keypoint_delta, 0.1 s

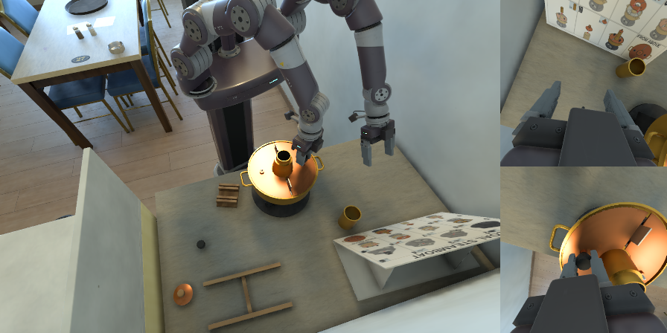R 146 683 490, 0 100 -1, -69 0 -73, 27. L 401 699 498, 22 87 -45, -90 0 -44, 84. Base. Camera 877, -4 83 56, 100 5 0

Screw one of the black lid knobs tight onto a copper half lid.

R499501500489499472516500528 L500500500500500500500500500 B500500500
